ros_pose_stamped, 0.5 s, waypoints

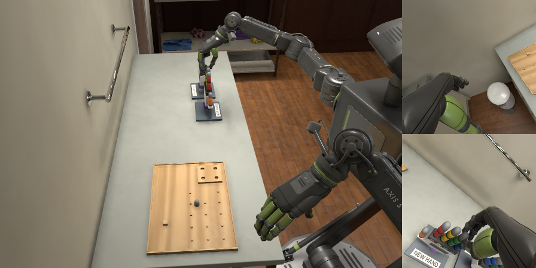R 343 -708 234, 1 -1 -100, 98 -19 1, 6, tips 15 36 124, 24 60 126, 6 53 125, -10 43 56, -22 42 51. L 455 223 336, 0 0 -100, -100 0 0, 96, tips 15 12 123, 21 -106 124, 4 -106 125, -13 -107 122, -28 -104 102. Base. Camera 758 646 949, -21 -76 -61, -96 28 -1
right_pose: {position: {x: 0.3434, y: -0.7076, z: 0.2340}, orientation: {x: 0.772, y: 0.636, z: -0.001, w: 0.006}}
right_gripper: {position: 0.0059}
right_thumb: {thumb_x: 0.0150, thumb_y: 0.0355, thumb_z: 0.1236}
right_index: {index_x: 0.0242, index_y: 0.0600, index_z: 0.1260}
right_middle: {middle_x: 0.0059, middle_y: 0.0529, middle_z: 0.1248}
right_ring: {ring_x: -0.0103, ring_y: 0.0431, ring_z: 0.0561}
right_little: {little_x: -0.0219, little_y: 0.0417, little_z: 0.0511}
left_pose: {position: {x: 0.4554, y: 0.2229, z: 0.3360}, orientation: {x: -0.707, y: 0.707, z: 0.001, w: 0.000}}
left_gripper: {position: 0.0960}
left_thumb: {thumb_x: 0.0150, thumb_y: 0.0120, thumb_z: 0.1231}
left_index: {index_x: 0.0211, index_y: -0.1057, index_z: 0.1242}
left_middle: {middle_x: 0.0040, middle_y: -0.1062, middle_z: 0.1253}
left_ring: {ring_x: -0.0126, ring_y: -0.1069, ring_z: 0.1215}
left_little: {little_x: -0.0282, little_y: -0.1044, little_z: 0.1022}
base: {forward: 0.0000, left: 0.0000, turn_left: 0.000}

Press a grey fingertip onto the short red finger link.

right_pose: {position: {x: 0.3409, y: -0.7090, z: 0.2140}, orientation: {x: 0.770, y: 0.638, z: -0.004, w: 0.005}}
right_gripper: {position: 0.0000}
right_thumb: {thumb_x: 0.0219, thumb_y: 0.0560, thumb_z: 0.1150}
right_index: {index_x: 0.0200, index_y: 0.0388, index_z: 0.1159}
right_middle: {middle_x: 0.0059, middle_y: 0.0442, middle_z: 0.1191}
right_ring: {ring_x: -0.0102, ring_y: 0.0421, ring_z: 0.0562}
right_little: {little_x: -0.0215, little_y: 0.0416, little_z: 0.0514}
base: {forward: 0.0001, left: 0.0002, turn_left: 0.000}
